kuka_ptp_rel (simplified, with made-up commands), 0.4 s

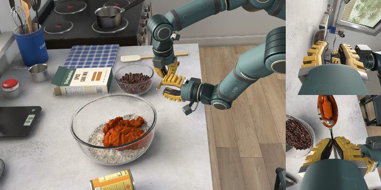R joints -7 59 11 52 -37 83 -46, 692 -115 112, -6 -16 -98, -93 36 0, 4. L joints -6 58 11 105 -7 -64 68, 691 -51 98, 93 -36 0, 2 6 100, 28. Torso joints 97. Camera 635 1008 813, 11 -81 -57, -99 -7 -8

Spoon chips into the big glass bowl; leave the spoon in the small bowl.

R: GRIP(0.0)
L: PTP_REL {A1 -0.53, A2 1.59, A3 0.15, A4 -4.26, A5 0.80, A6 2.40, A7 -0.33}
L: GRIP(27.0)
